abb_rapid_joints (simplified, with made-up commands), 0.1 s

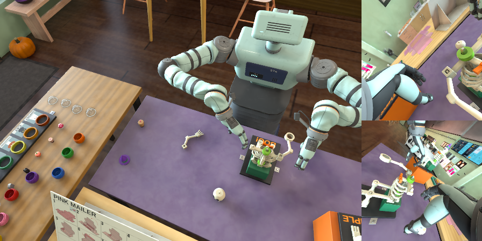R joints 104 59 -63 105 111 -65 36, 543 -16 229, 1 16 -99, 55 82 14, 74, tips 13 -4 105, 18 83 105, 4 82 105. L joints 89 78 -45 119 106 -106 95, 545 220 223, 0 0 -100, -100 0 0, 31, tips 12 -17 105, 18 -61 105, 4 -61 105. Torso joints 128. Base. Camera 1065 35 1098, -49 -28 -82, -40 91 -7
T_ROB_R: MoveAbsJ [104.4,59.4,-62.7,105.4,111.2,-65.0,35.6], v10, fine, tool0;
T_ROB_R: g_MoveTo 74.2;
T_ROB_R: Set_thumb [12.9,-4.3,104.5];
T_ROB_R: Set_index [18.2,82.7,105.2];
T_ROB_R: Set_middle [3.6,82.4,105.1];
T_ROB_L: MoveAbsJ [89.4,78.1,-45.4,119.4,106.4,-106.3,95.3], v10, fine, tool0;
T_ROB_L: g_MoveTo 31.3;
T_ROB_L: Set_thumb [12.4,-17.1,105.0];
T_ROB_L: Set_index [18.3,-60.9,105.1];
T_ROB_L: Set_middle [3.7,-61.1,105.4];
Set_torso [127.6];
Set_base [0.0,0.0,0.0];

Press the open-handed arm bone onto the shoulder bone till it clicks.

T_ROB_R: MoveAbsJ [103.7,63.3,-65.1,110.2,104.9,-64.0,46.6], v200, fine, tool0;
T_ROB_R: g_MoveTo 74.0;
T_ROB_R: Set_thumb [13.3,-4.3,104.5];
T_ROB_R: Set_index [18.1,82.7,105.1];
T_ROB_R: Set_middle [3.6,82.6,105.8];
T_ROB_L: MoveAbsJ [89.3,78.0,-45.5,119.4,106.3,-106.3,95.3], v10, fine, tool0;
T_ROB_L: g_MoveTo 31.4;
T_ROB_L: Set_thumb [12.2,-17.4,105.2];
T_ROB_L: Set_index [18.3,-61.0,105.0];
T_ROB_L: Set_middle [3.8,-61.0,105.4];
Set_base [0.1,-0.1,0.0];
